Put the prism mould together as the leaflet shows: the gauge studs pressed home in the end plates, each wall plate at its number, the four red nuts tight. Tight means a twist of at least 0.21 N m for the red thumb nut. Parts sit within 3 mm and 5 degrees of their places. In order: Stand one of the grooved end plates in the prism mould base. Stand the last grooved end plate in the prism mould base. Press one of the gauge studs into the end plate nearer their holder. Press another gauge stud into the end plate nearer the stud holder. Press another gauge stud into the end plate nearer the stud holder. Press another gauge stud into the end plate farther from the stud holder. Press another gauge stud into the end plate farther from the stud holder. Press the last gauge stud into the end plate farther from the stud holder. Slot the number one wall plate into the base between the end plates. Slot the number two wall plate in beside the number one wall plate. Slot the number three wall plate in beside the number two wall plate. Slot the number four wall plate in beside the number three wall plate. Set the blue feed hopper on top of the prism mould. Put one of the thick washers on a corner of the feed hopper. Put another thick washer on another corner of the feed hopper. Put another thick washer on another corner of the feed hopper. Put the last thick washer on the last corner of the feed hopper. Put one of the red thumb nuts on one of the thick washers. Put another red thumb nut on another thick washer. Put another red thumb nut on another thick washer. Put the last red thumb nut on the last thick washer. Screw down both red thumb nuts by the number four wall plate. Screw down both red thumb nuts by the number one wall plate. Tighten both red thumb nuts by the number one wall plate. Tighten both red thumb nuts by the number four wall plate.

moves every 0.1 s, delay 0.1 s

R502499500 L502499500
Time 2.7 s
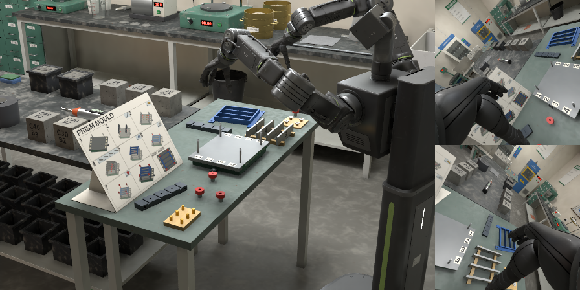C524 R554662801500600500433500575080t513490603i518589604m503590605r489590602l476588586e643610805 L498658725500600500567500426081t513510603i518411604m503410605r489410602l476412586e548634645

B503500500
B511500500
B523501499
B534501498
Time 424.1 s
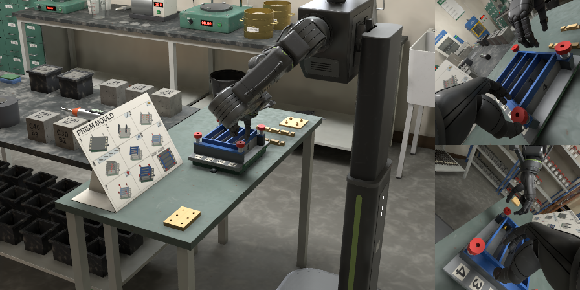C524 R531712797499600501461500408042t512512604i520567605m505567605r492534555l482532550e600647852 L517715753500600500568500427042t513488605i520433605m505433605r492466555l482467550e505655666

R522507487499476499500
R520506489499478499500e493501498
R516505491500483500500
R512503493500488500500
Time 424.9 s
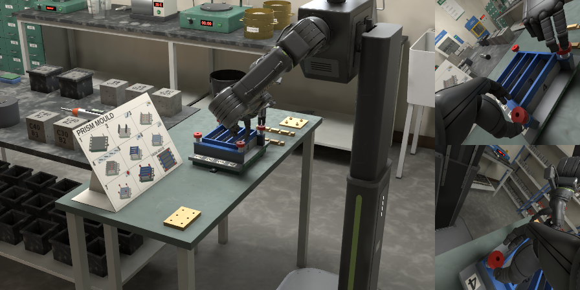C524 R539715792500600500491500400042t512512604i520567605m505567605r492534555l482532550e598648851 L517715753500600500568500426042t513488605i520433605m505433605r492466555l482467550e505655666

hold
hold
L501500499
L500500498
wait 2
L501500499
hold
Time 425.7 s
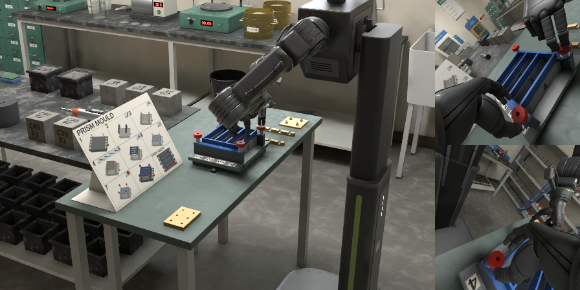C524 R539715792500600500491500400042t512512604i520567605m505567605r492534555l482532550e598648851 L517715752500600500568500426042t513488605i520433605m505433605r492466555l482467550e505655666

hold
R501506499500499500500 L501506500
R501511499 L501511500
R501511499 L501511500e512513496
Le523521490
Le532526486
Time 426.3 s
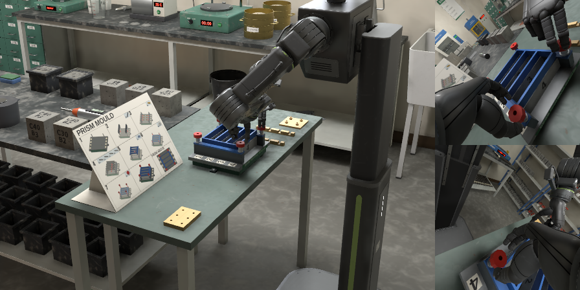C524 R539718792500600500491500400042t512512604i520567605m505567605r492534555l482532550e598649850 L517718753500600500568500427042t513488605i520433605m505433605r492466555l482467550e508658665

Le537528485
Le541528487
L501500499e544528490
Le547527493
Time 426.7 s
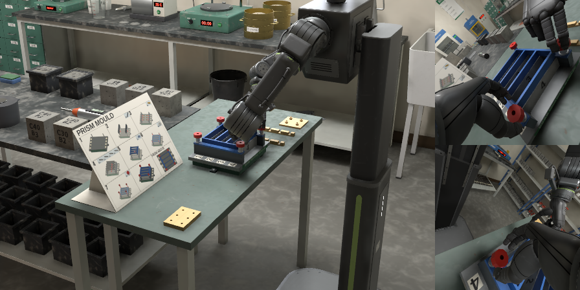C524 R539718792500600500491500400042t512512604i520567605m505567605r492534555l482532550e598649850 L517718753501600500568499426042t513488605i520433605m505433605r492466555l482467550e521667660

R501502500t501504500i500496500m500496500 L501502499t500496500i500503500m500503500e545524496
R501507500t501505500i500495500m500495500 L501507498500499501500t500495500i500504500m500505500e533517498
R501511499i500495500m500495500 L501511499t500495500i500504500
R501509499t500504500i500495500m500495500 L501510499t500496500i500504500m500504500
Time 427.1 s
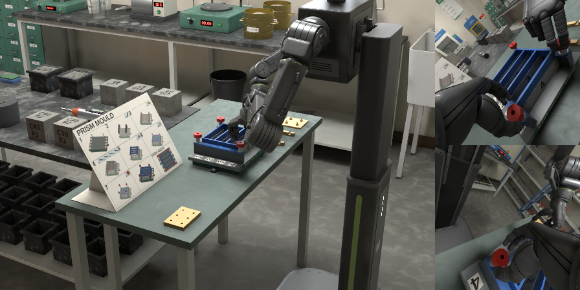C524 R539719792500600500491500400036t513515604i520564605m505563605r492534555l482532550e598649850 L517719753501600500568499427037t513485605i520435605m505436605r492466555l482467550e531673659

Rt500503500i500495500m500495500 Lt500496500i500504500m500504500
Rt500503500i500495500m500495500 Lt500496500i500504500m500504500
Rt500503500i500495500m500499500 Lt500496500i500504500m500504500
R501500500t500501500i500499500m500499500 Lt499500500i500504500m500502500
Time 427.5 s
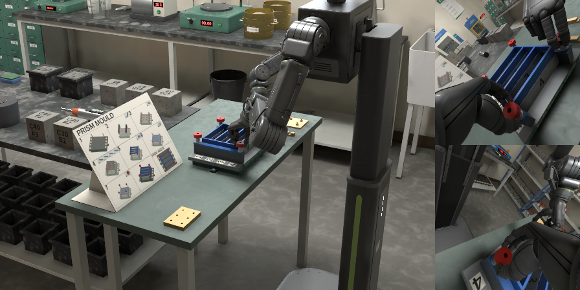C524 R539721792500600500491500400027t513518604i520557606m505558606r492534555l482532550e598651849 L517722752500600500568500427027t513481605i520441605m505441605r492466555l482467550e534674659

R501500500500507500500t501516496i499492498m500492497r500500499l500501499 L501499500500507500500t500490498m500504499
R501500500501528500500t503529490i498486495m499485494r500500497l500500498 L501500500500528500500t502476492i499510497m499511496r500500498l500500498
R501500500501549500500t503526491m499487494 L501500500500550500500t504464484i498516495m499517493l501500498
R501500500500564500500t505527490i498486495m499486494l501500498 L501500499500565500500t504465483i498516494m499517492r500500497
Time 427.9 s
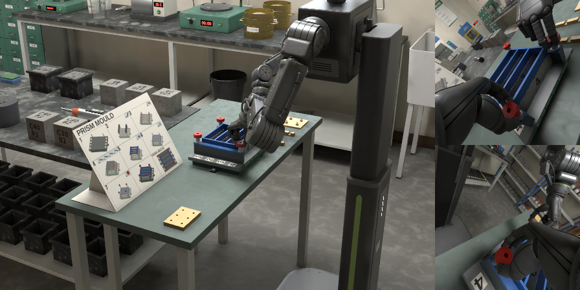C524 R539722792501600502467502406023t508521603i520556605m505557605r492534553l482533548e602651850 L517722753500600499548499412022t514478604i519443605m504443605r492466554l482467549e527670657

R500500499499570501500t509530488i498485495m500484493r500500498l501501498 L500499499500570499500t503465483i498517494m500518492l501500498
R499499500499572502500t514533486i497485495m499482492r500500498 L499499500501571499500r499500498
R498499501500573502500t516533485m499481492r500500498l500500498 L499499500501571499500t501466484r499500498l500500498
R498498504501575503500t519534484i497491496m498480491r500500498l500500498 L499498500501571499500t499466484r500500498l500500498
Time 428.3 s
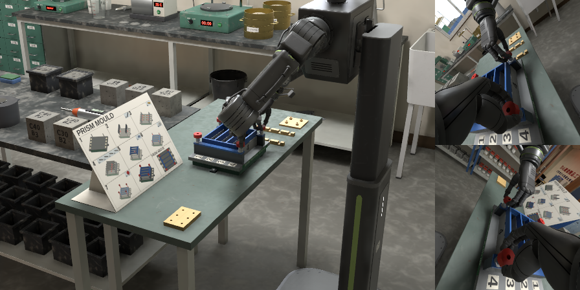C524 R540722790502600500410502456019t501523602i521549604m506558605r492534551l483533546e617660845 L517722752499600499469499405021t519476604i519443605m504444604r492466551l483467546e507655661

R498498505501569503500t521534484r500500498 L500498500501565499500
R499498506501549502500t523533484m496479490r500500498l500501498 L501498500501546498500t494467484i499519494r500499498l500500498
R499498507501527501500 Lt491469484i499521493l500499498
R500498507t525533484m497476489r500501498 Lt489469485r500499498
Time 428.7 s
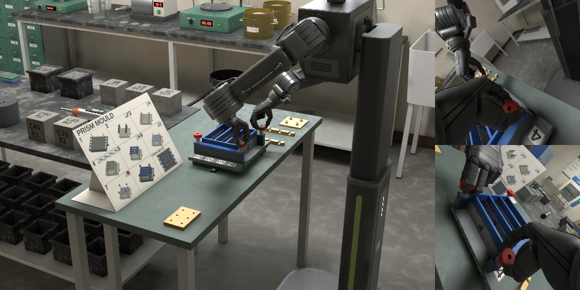C524 R539722790500600499401501511018t500524602i521549603m505560605r492534549l482534544e624671833 L516722753499600501424500435019t523474603i519441605m503445605r492466549l482467544e501652670

Ri496491496m502478490l500501499 Lt487470485m501517492
hold
R500498506502503500500t521531487i496490496m500479491 Lt490471486i499520493m501516492l500499500
Rt512514497i498496498m499490497 L503498500t496487496i500509498m501507497
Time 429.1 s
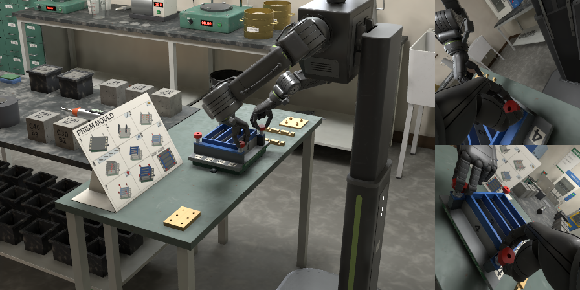C524 R539722790500600499401500516017t501525602i523550604m505560605r492535547l482535543e625672831 L516722752500600501421501438019t523474603i519441605m502445605r492465548l482466543e500652671

Rt500499500i499500500m499500500l500499500 L503497500t501500500i500499500m501500500l500501500
R500497505i499501500m500501500 Lt500501500i500499500m501498500l500501500
R500497505501501500500t501498500i499502500m500501500 L503498500499500501500t499501500i500498500m501498500
R500498505501487500500t501498500i500503500m500501500 L502499500499486501500t499502500i500498500m500498500
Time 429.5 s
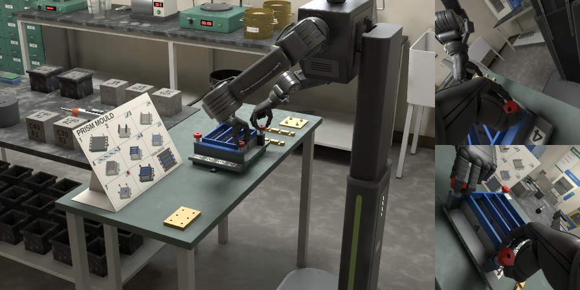C524 R539721790500600500402500517021t500523602i523551604m504562606r492535547l482534543e624672831 L517721752500600501421500439023t524476604i519439605m502442605r492465548l482467543e500651671

R500499505501466500500t501496500i500504500m500503500 L502500501499466500500t499504500i500496500m500497500
R500499504500449500500t507489502i499513501m500508500r500500501l500500502e483461545 L501500501500449500500t495511501i500493500m501492500r500501503l501501502
R501499503500440500500t509491502i498515501m501506500r500499505l500499503 L502499500501441500500t492509501i501495500m502492500l501501504
R501499502499438499500t509495502i496513501m501502500r500499504l501499505 L502498500502438500500t492506501i501499500m502496500r499499504
